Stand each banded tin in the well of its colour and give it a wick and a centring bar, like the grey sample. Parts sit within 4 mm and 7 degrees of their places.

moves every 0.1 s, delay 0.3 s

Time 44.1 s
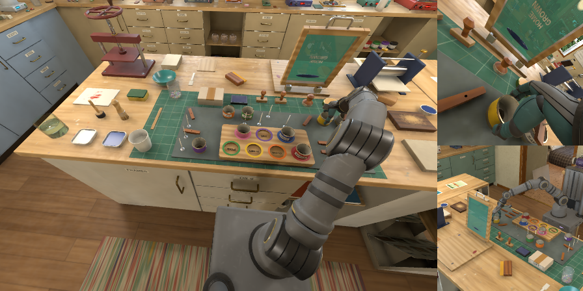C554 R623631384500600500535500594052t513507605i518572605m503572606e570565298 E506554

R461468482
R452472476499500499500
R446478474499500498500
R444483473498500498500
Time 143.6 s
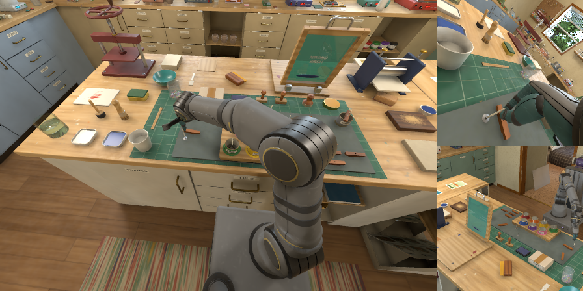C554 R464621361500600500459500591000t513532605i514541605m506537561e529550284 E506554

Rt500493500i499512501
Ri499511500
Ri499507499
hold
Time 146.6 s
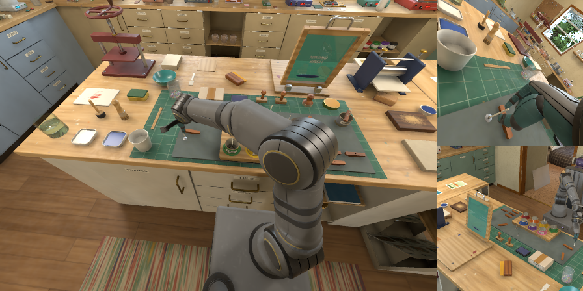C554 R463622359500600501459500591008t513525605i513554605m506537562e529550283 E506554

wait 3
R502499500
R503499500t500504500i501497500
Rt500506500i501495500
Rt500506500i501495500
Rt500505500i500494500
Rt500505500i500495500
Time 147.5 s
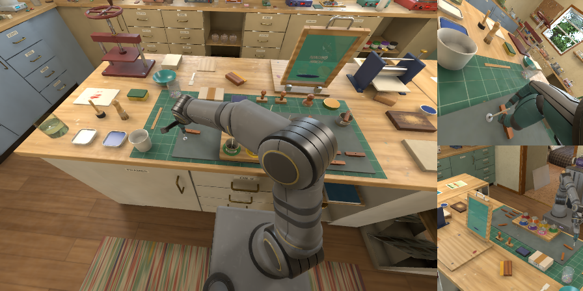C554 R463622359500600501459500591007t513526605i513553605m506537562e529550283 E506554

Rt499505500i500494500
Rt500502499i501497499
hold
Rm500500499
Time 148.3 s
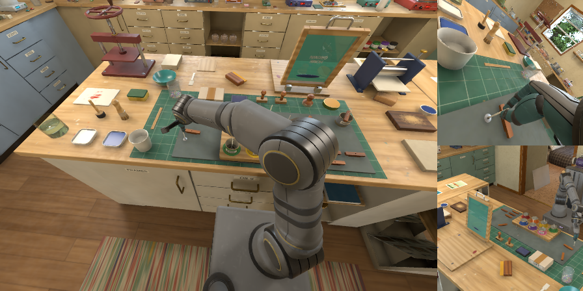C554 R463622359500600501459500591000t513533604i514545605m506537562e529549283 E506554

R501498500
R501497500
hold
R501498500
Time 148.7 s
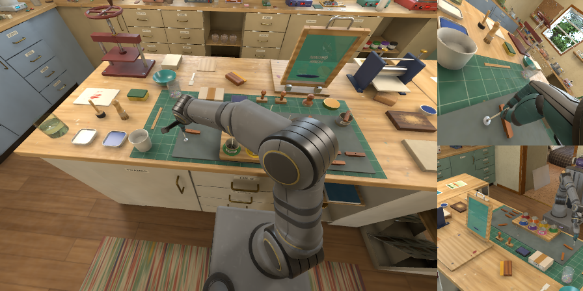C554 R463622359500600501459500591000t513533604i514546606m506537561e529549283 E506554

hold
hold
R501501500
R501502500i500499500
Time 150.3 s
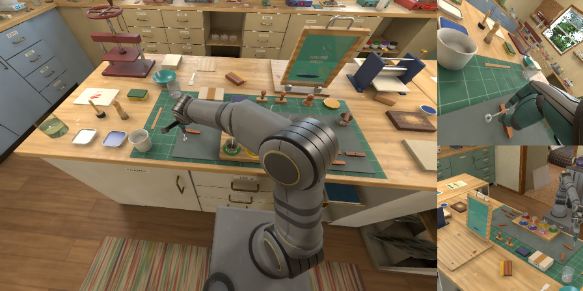C554 R463622359500600501459500591007t513526604i513553606m506537562e529549283 E506554

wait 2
R501500499
R501500497t500502500i500496500
Rt500505500i501494500
Ri501494500
Rt500504500i501494500
Rt500504500i501494499
Rt500504500i501494499
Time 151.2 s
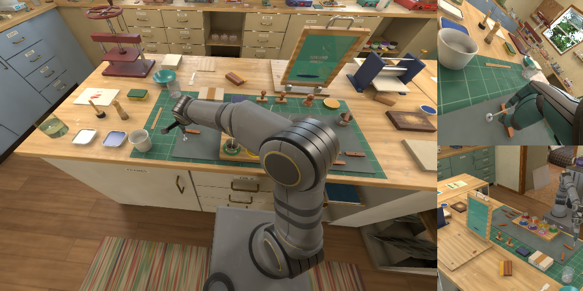C554 R463622358500600501459500591004t513527604i513551606m506537562e529549282 E506554

Rt500504500
Rt500500499i500499500
Rt500500499m500500499
hold
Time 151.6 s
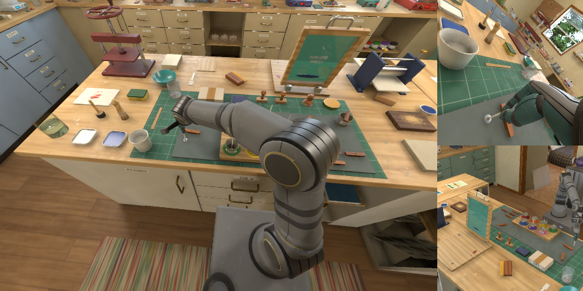C554 R463622358500600501459500591000t513531605i514544606m506537562e529549282 E506554

hold
Rt500502500i500498499
R501498500
R501490500
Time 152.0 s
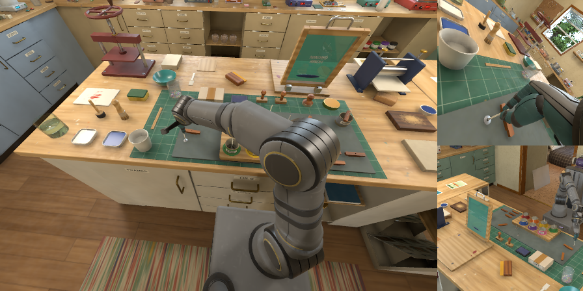C554 R463622358500600501459500591000t513531604i514544606m506537562e529549282 E506554

R503480500
R512467498500502500500m500500499
R524460495500504500500
R540460492500506500500
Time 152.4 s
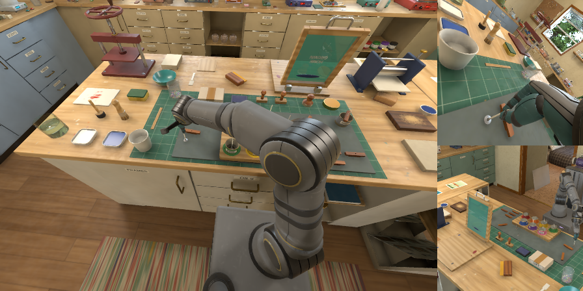C554 R463621358500600500459500591000t513531605i514544605m506537561e529549282 E506554

R552464489501508500500
R559470488501509500500
R563475487502510500500
R565480487501510500500
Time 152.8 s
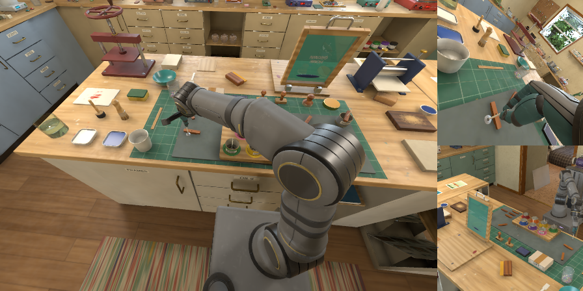C554 R470609356500600501462499593000t513531605i514544605m506537561e533546275 E506554

R566482486502510500500
R566485486501510499500
R567487486502511499500
R567490486501511499500
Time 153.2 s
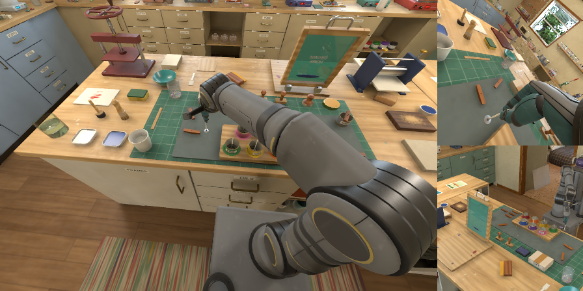C554 R491600352500600503473497596000t513531605i514544605m506537560e539543259 E506554

R568493486502511499500
R567496486501511499500
R567499487501511499500
R567503487501511499500
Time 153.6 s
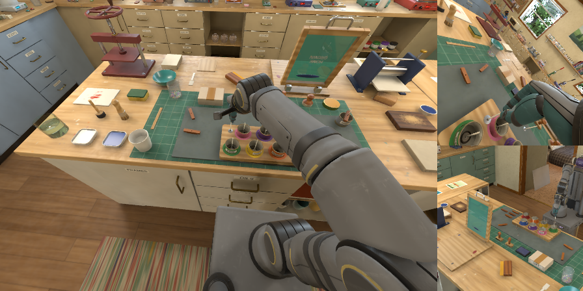C554 R513595347501600506485495599000t513531605i514544605m506537560e542544244 E506554

R566509487502510499500
R561519487502510499500
R553528489502508499500
R539535492501506499500
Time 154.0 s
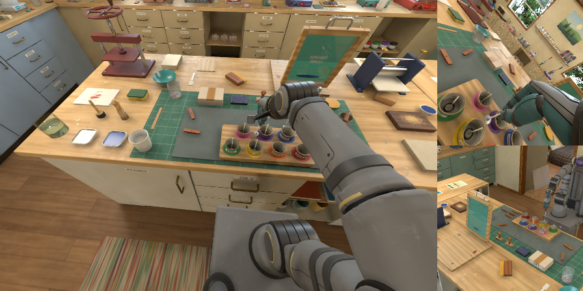C554 R537595343502600507498493600000t513531605i514544605m506537560e543547235 E506554

R524537496500504499500
R511533499
R504525500
R501514500
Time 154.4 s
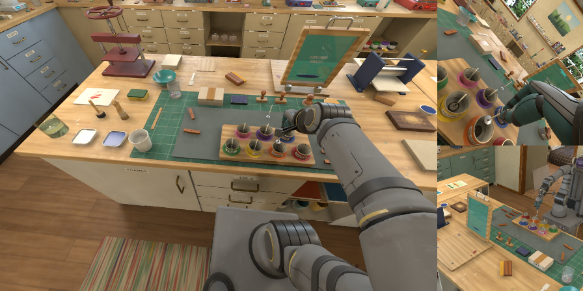C554 R555603338503599510507490599000t513531605i514544605m506537560e544549231 E506554

hold
hold
hold
hold
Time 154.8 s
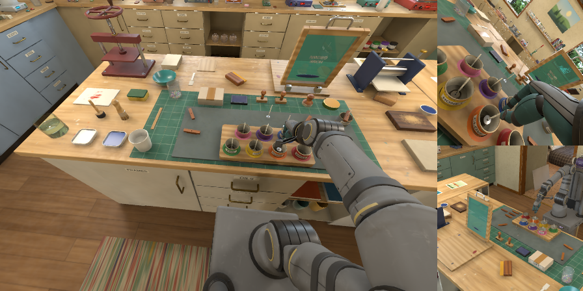C554 R558612338504600509509491599000t513531605i514544605m506537560e544548233 E506554

hold
R500500502
hold
hold
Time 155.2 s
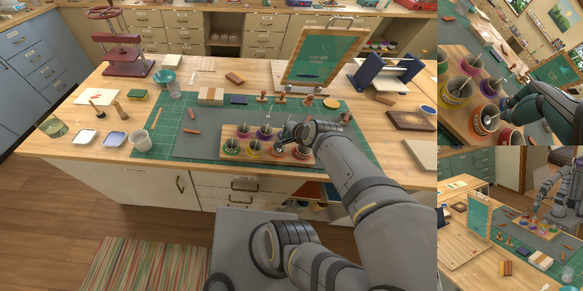C554 R558613338504600509509491599000t513531605i514544605m506537560e544548233 E506554

hold
R501500501
hold
hold
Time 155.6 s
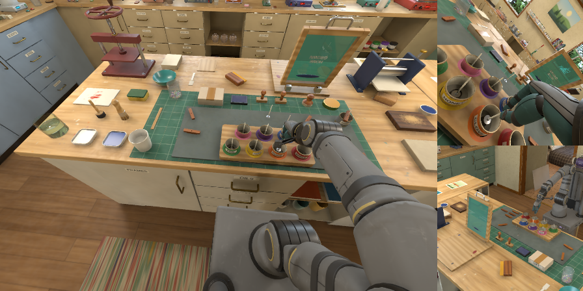C554 R558613338504600509509491599000t513531605i514544605m506537560e544548233 E506554

hold
hold
hold
R500503501
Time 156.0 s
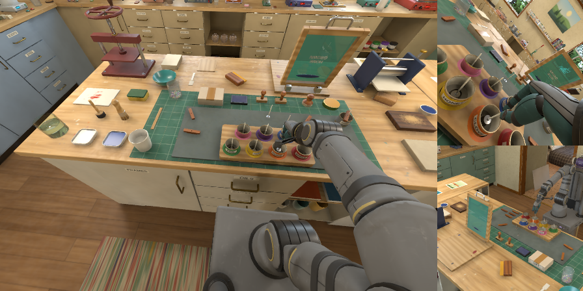C554 R558613338504600509509491599000t513531605i514544605m506537560e544548233 E506554

R500506502
R500509502
R501510502
R501510501
R501509501
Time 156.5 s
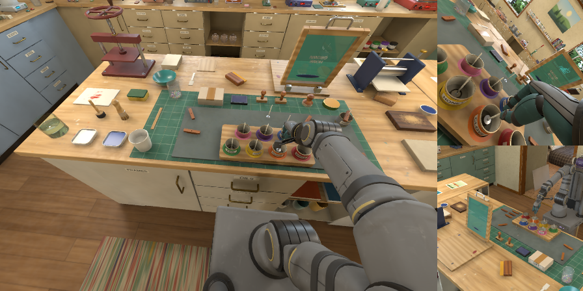C554 R558614338504599509509491599000t513531605i514544605m506537560e544547234 E506554

R500507500
R500505500
hold
hold
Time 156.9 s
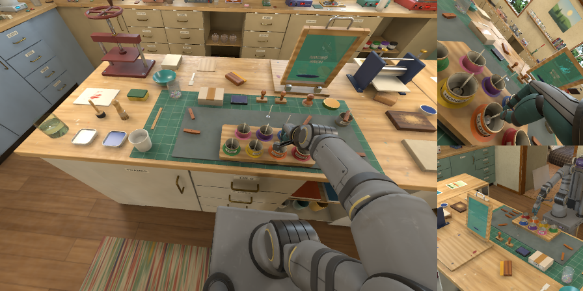C554 R558617338504600509509491599000t513531605i514544605m506537560e544547235 E506554

hold
hold
Ri500499500
R501499501t500501500
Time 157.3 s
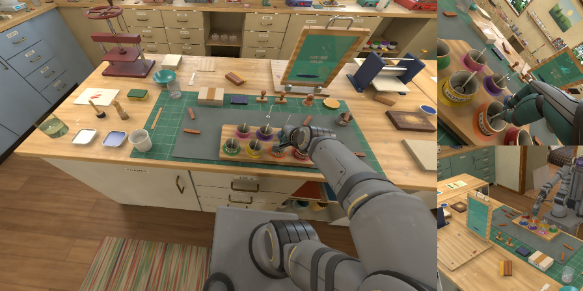C554 R558618338504600509509491599000t513531605i514544605m506537560e544547236 E506554

Rt500499500i500501500
Rt500498500
R500499501t500497500i500502500
R500496501t500497500i500503500
R500489501t500494500i499508500m500500501
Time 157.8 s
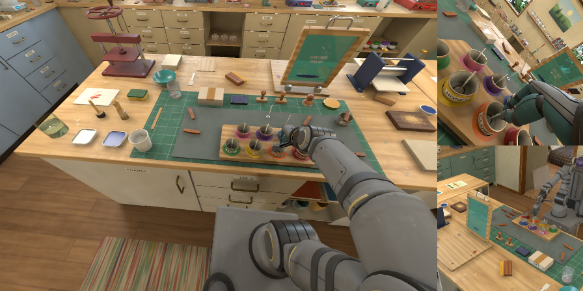C554 R558618338504600509509491599000t512531605i514545606m506537560e544547236 E506554

R501481502t500496500
R501470509
R501464520m500500501
R502468537499500501500
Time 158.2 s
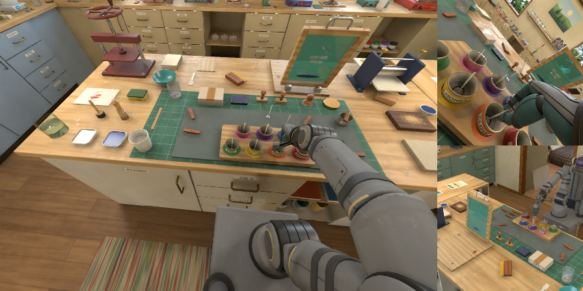C554 R558617338504600509509491599003t512527605i514548605m506537561e544547235 E506554

R503478553498500501500
R503490563497500502500
R503498567496500502500
R503504567496500502500
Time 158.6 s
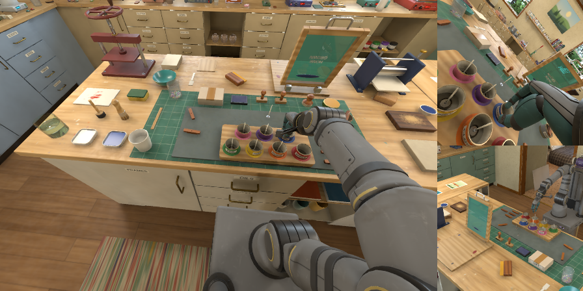C554 R558606344504600509509491599008t512525605i513553605m506537562e544546238 E506554

R503508567497500501500
R503512565497500501500
R503515561498500501500
R503519551
